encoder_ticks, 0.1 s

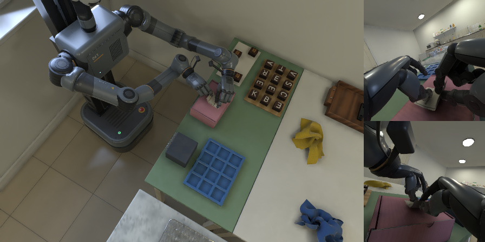R joints 79 -2 -90 72 0 -103 130, 597 196 94, 76 1 -65, 58 -45 68, 0, tips 17 40 123, 24 53 124, 6 45 67, -13 42 60. L joints 31 39 -3 91 93 -64 -26, 660 185 97, 13 -61 -78, -63 56 -54, 24, tips 17 -20 123, 26 -77 125, 6 -44 75, -13 -41 67. Torso joints 477. Base. Camera 847 -447 1197, -22 36 -91, 79 61 5
2948,2029,1021,2868,2046,873,3527,0,17,40,123,24,53,124,6,45,67,-13,42,60,2398,2490,2018,3084,3108,1319,1749,24,17,-20,123,26,-77,125,6,-44,75,-13,-41,67,477,0,0,2048

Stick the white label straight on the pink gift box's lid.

2948,2028,1020,2865,2047,874,3527,0,19,43,122,24,50,123,6,45,68,-13,42,60,2396,2490,2019,3081,3110,1316,1746,35,17,-8,123,26,-77,124,6,-44,75,-13,-41,66,476,0,0,2048
